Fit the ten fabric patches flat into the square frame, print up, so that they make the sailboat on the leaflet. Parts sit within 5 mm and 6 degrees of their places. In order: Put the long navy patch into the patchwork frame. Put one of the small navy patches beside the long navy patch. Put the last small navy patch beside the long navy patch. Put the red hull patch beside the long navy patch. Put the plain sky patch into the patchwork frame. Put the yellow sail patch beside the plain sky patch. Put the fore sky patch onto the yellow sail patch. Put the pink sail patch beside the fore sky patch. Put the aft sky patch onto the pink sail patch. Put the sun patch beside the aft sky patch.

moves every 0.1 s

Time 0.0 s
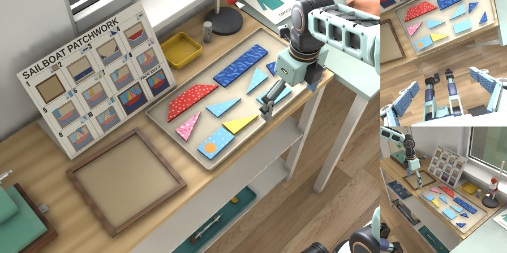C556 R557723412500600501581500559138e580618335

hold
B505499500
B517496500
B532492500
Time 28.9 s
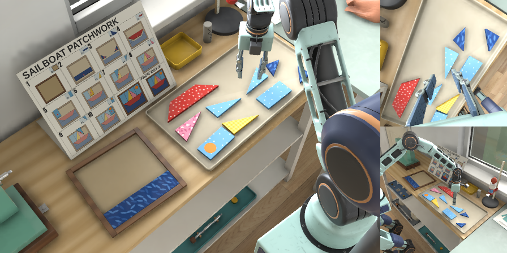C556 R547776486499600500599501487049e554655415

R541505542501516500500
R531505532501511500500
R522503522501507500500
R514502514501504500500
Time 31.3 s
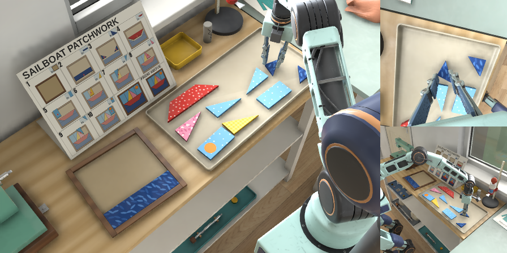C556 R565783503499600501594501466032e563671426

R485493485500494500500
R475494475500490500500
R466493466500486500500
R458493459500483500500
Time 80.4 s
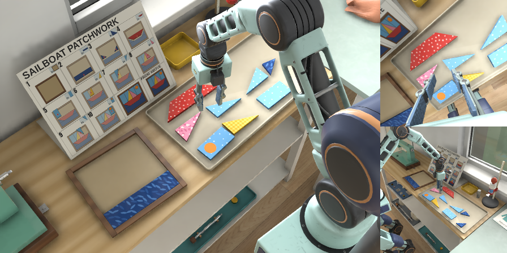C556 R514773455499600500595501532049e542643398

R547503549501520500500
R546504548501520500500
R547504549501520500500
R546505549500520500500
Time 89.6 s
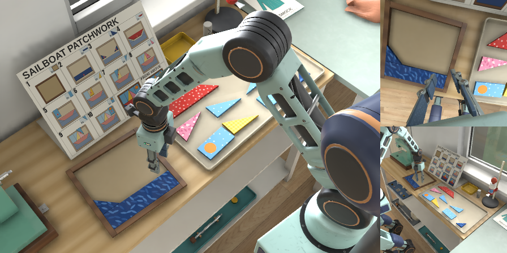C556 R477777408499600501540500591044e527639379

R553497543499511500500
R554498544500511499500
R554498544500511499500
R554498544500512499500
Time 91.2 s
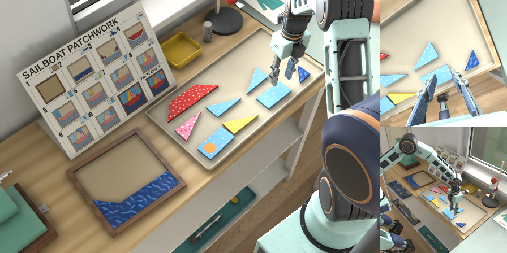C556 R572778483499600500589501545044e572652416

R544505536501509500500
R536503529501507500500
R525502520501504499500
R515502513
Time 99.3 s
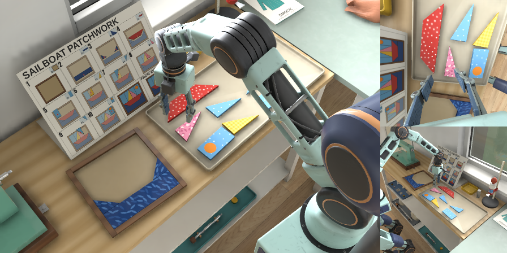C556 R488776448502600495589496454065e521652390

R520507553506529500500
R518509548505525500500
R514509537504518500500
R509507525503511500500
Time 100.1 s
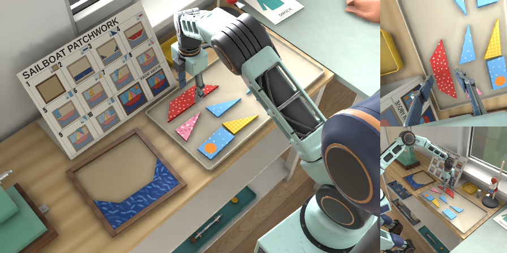C556 R497781470500600501566501425065e522662401

hold
hold
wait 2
R497510501
R495519502
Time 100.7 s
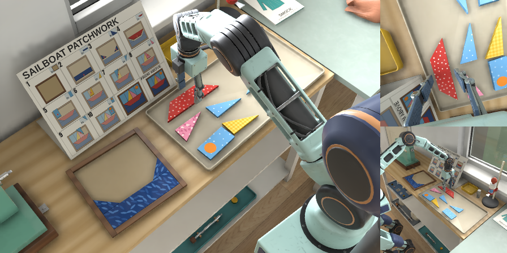C556 R496783470500600501566501425065e521663401

R496518501
R499509500500500500485
R500503499
R500502500
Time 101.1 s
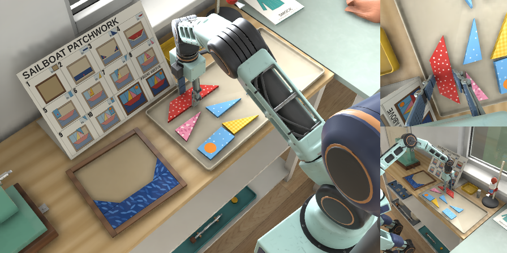C556 R495787471500600501566501425053e520666403

hold
R500500500
R500494500500500500496
R499488499500499500500
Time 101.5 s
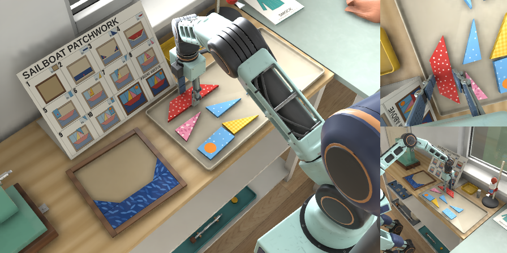C556 R495785471500600501566501425052e520666402

R497487496500495500500
R495492491500489500500
R492494485500482500500
R490493480500477500500
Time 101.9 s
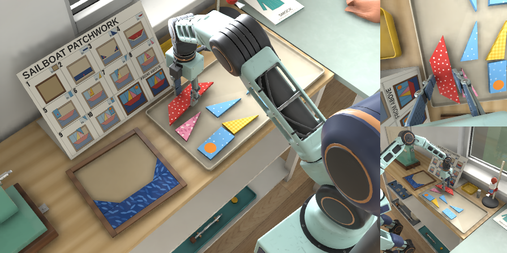C556 R493782466500600501580501440052e521661400

R487492476500471500500
R485494472499467500500
R484495471499465500500
R485495471499466500500
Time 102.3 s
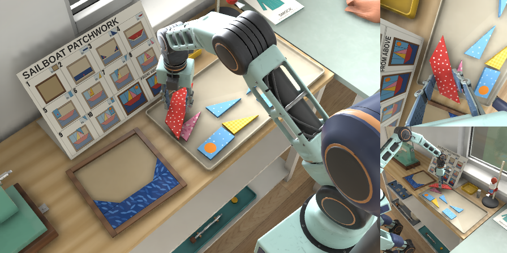C556 R486779454499600501599501485052e522655395

R485496471499466500500
R484496471499465500500
R484497471500465500500
R484498471500466500500
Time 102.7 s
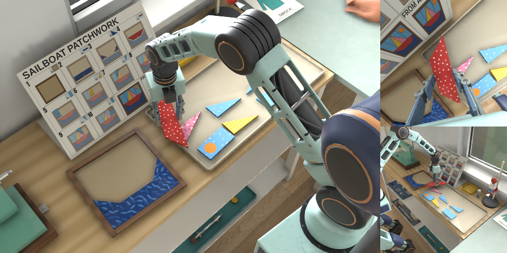C556 R480778443500600501595500531052e523651391

R484498470500466500500
R485499471499466500500
R485500472499466500500
R484500472500466500500
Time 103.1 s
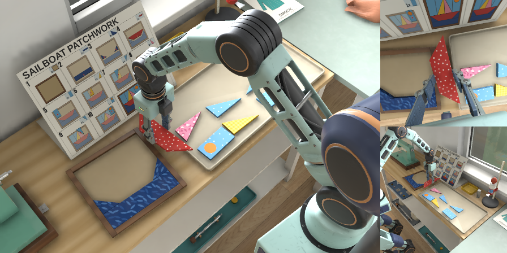C556 R472777429500600501562500578052e523648388

R484501471500466500500
R485503471500466500500
R485503471500466500500
R485504471499465500500e494501494
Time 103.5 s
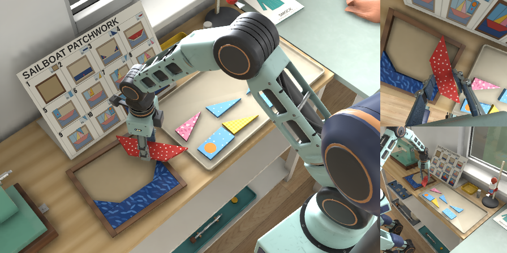C556 R465778416500600501514499599052e522648386

R484504471499465500500e493502495
R484505472500466501500e494503497
R484505471500465501500e495504497
R485505471500467500500e494505498
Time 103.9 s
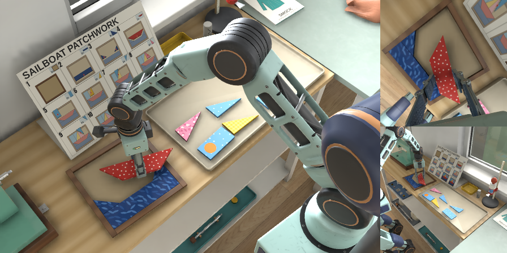C556 R458781403499600500462499593052e519649384

R487504476500473500500
R490504482500480500500
R493503487500487501500
R495502491500494501500
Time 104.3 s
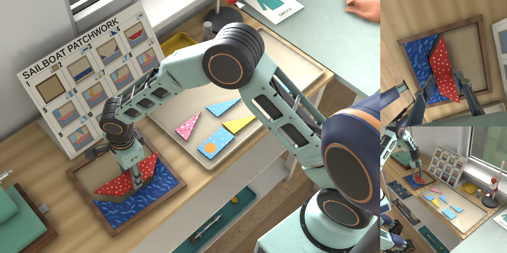C556 R454782396499600501440499580052e516651383

R498501495
hold
R500500500
hold
R500500500500500499500
hold
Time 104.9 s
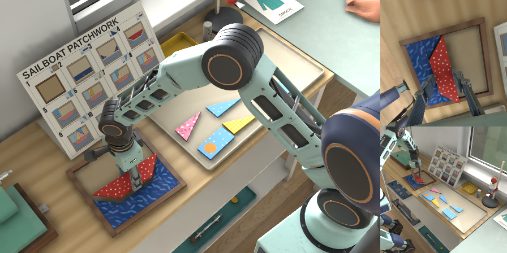C556 R454782395499600501439499579052e516651383

hold
R499503499501500499500
R499507498502500498500
R499508498
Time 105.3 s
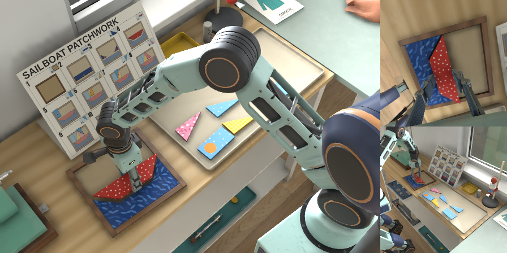C556 R454784395501600502439499579052e514652382

R499506499
R500503497500500500500
R501502494
R501501495499500501500
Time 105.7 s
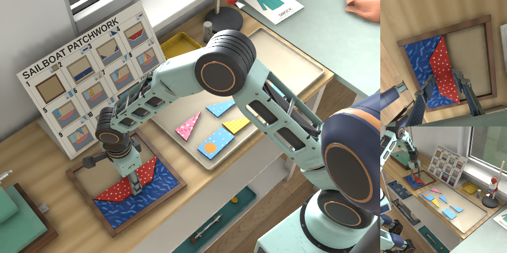C556 R454786393501600502439499579052e513653381

R500501498
R500502499498500501500
R501503499499500501510
R501502499499500501508
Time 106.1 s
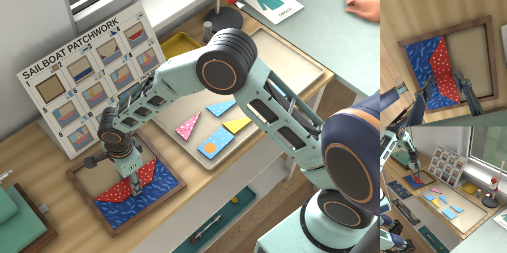C556 R454786393500600501439499579056e514653382

hold
hold
R500499500
R500494500
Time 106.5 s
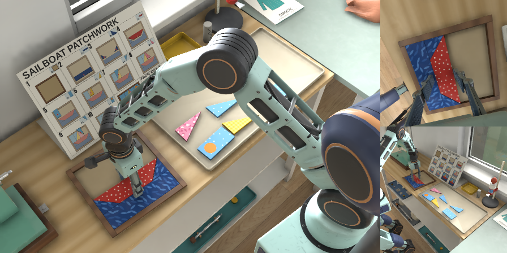C556 R454786393499600500439499579060e514653383

R501489501
R508487506
R517489513
R528490522
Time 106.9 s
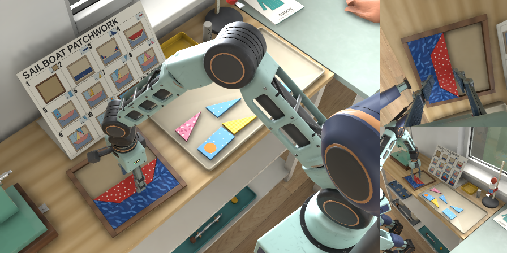C556 R457782395499600500439499579060e518649383

R538489528500499500500
R547490535
R552492539500499499500
R554494541500499499500
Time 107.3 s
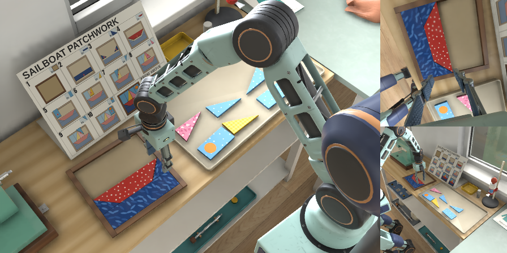C556 R477777410499600501438499578060e532642389

R554495540
R554496540500499500500
R553497540
R555499541500499499500
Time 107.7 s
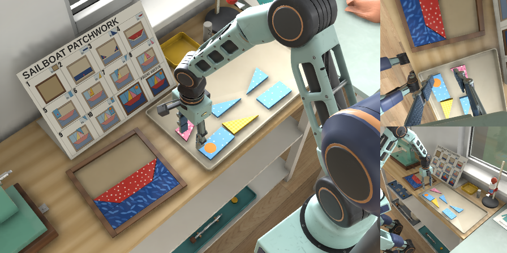C556 R500776427499600501437499577060e547638396

R555500541
R554502540500499499500
R554503541
R555504541
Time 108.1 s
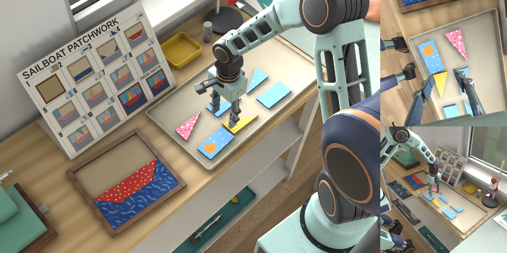C556 R522776443499600500435499576060e562639403

R553505540501499500500
R554506541
R552507539
R545506533
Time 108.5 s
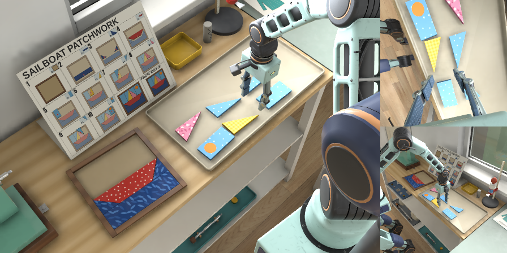C556 R546778460499600501435499576060e576644409

R536505527500499499500
R525504519
R515503512501500500500
R508501506
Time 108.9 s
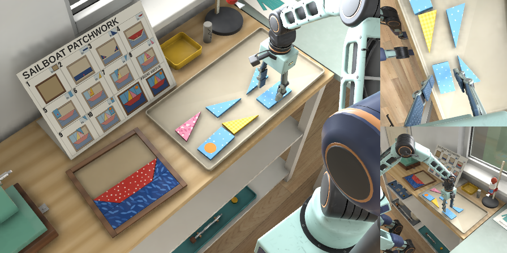C556 R560781471500600500434499575060e583648413

R503500503
hold
hold
hold
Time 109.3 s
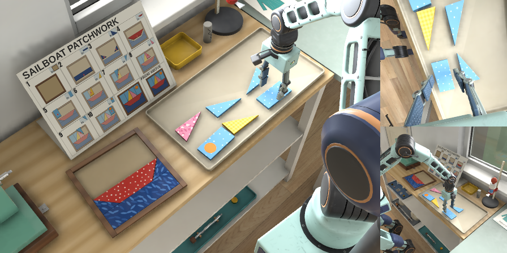C556 R561781472500600501434499575060e583649413

hold
hold
R503501501
R505502503
R507503504
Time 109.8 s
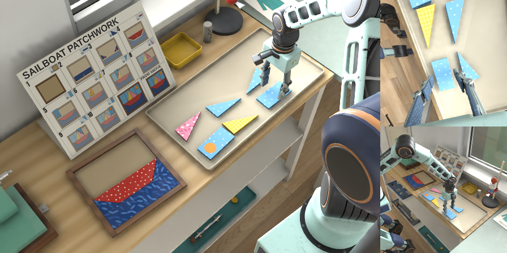C556 R562781472500600501434499575060e584649413

R506504504
R504503503
R503502502
R502507501
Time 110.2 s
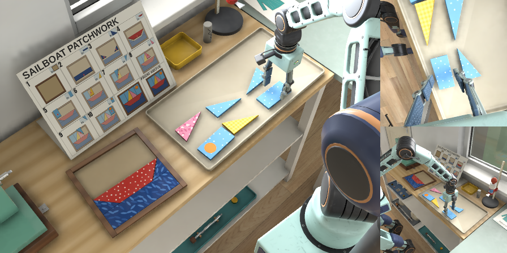C556 R564782473500600501434499575060e585650414

R501512500
R499512500
R499508500500500500489
R500504500
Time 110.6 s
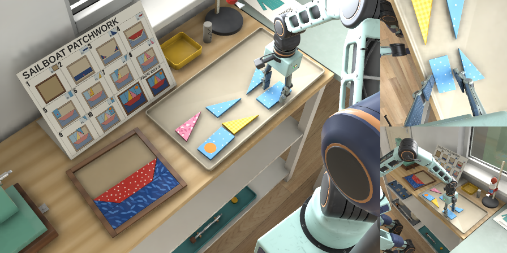C556 R564787474500600501434499575056e585653416

hold
hold
R500499500
R500494500
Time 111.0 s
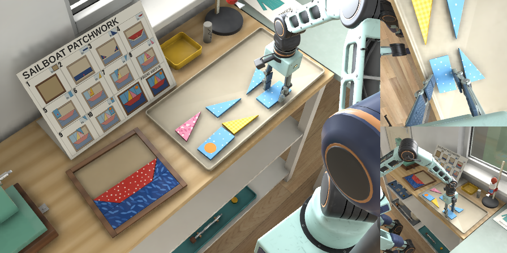C556 R565787474500600501434499575052e585653416

R499488499
R492488495500503500500
R482492490500507499500
R470494484500510499500
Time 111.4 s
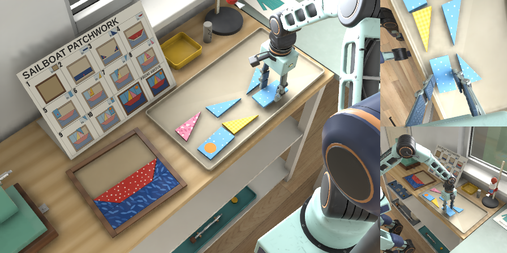C556 R559782471500600501440499580052e582650414

R460493479500513500500
R451493473499517500500
R446493469499519500500
R443494468500519500500
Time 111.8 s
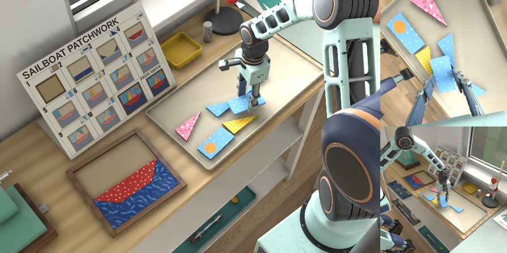C556 R537779459500600501462499592052e568644409

R442495468500520500500
R443496469499520500500
R442497467499520500500
R442497468500520500500
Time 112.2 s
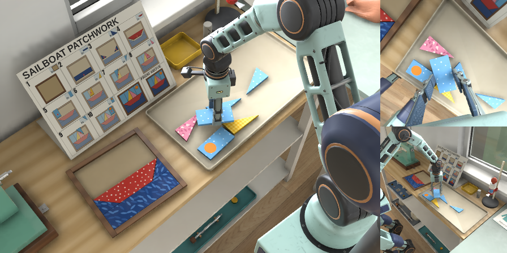C556 R515778447500600500487500599052e551642402

R442498468500520500500
R443499468500520500500
R442500468500520501500
R443501469501520501500
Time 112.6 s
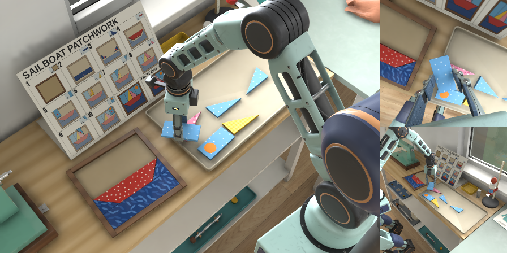C556 R486777431500600500521499598052e534643394

R443502468501520501500
R442503468500520501500
R442504468500520500500
R443505469500520500500
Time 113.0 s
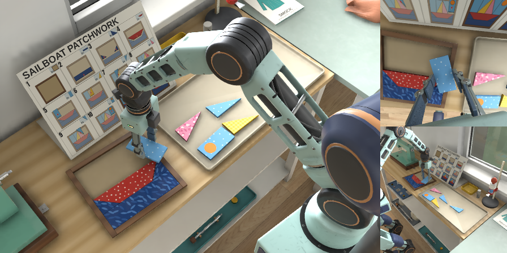C556 R461779418500600501549499587052e519649384

R442505468501520501500
R442506468501520501500
R443506468500519501500
R450506473500516501500
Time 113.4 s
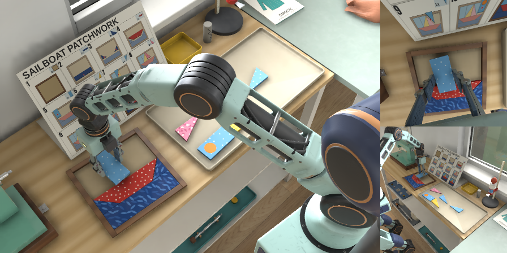C556 R436781404501600501572499569052e504661375

R462504480501512501500
R474503486500507501500
R484502491500503501500
R491501496
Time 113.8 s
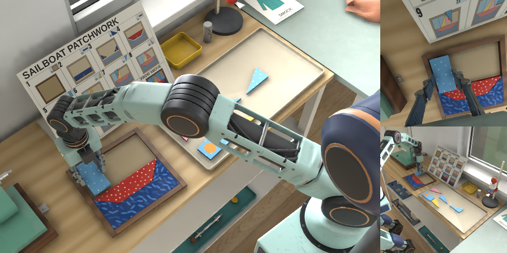C556 R426782398500600501579499562052e497669370

R496500498
hold
hold
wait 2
R500500500500501500500
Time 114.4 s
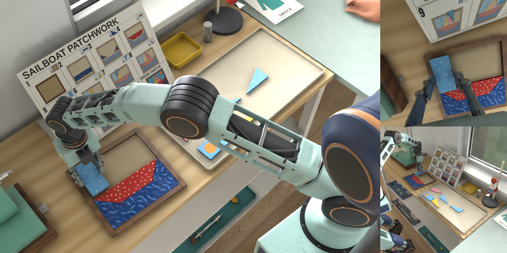C556 R425782398500600501578500562052e497670370

hold
hold
R500503500502500502500
R499505500504501503500
